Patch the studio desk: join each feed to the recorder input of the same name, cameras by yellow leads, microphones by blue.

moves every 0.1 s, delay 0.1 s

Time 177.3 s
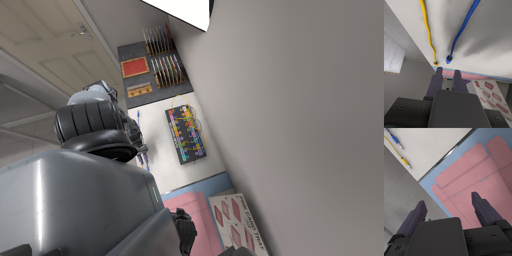C568 R479694211473596505595528485094e457627127 L417737276524561425595500530023e402613333 E564568

L505517483
L504515488
L503512493
L501508495
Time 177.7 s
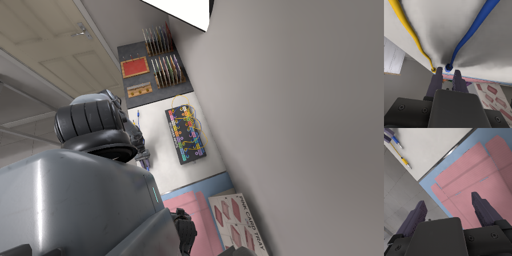C568 R479694211473596505595528485094e457627127 L419744269524561425595500530023e404621327 E564568

L500504498
hold
hold
L500500500501500500476
hold
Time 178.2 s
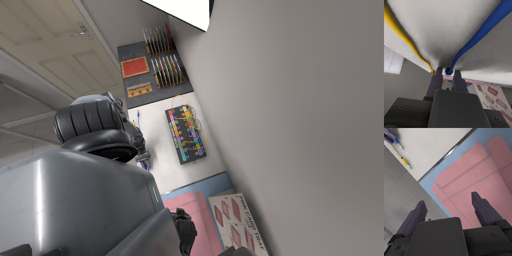C568 R479694211473596505595528485094e457627127 L420745268524561425595500530023e405623326 E564568

L500500500500500500500
hold
hold
hold
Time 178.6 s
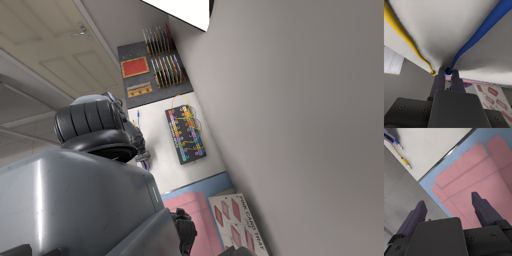C568 R479694211473596505595528485094e457627127 L420745268523562425595500530015e405623326 E564568

hold
hold
L502487500502502500500
L504475500506504499500e492473521
L508474501512508497500
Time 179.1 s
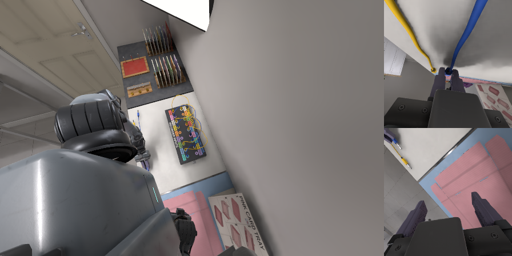C568 R479694211473596505595528485094e457627127 L420741268522564426596499528014e404621327 E564568

L516478499518512495500
L523481498522514493500
L527482500523514492500
L531485501523514492500
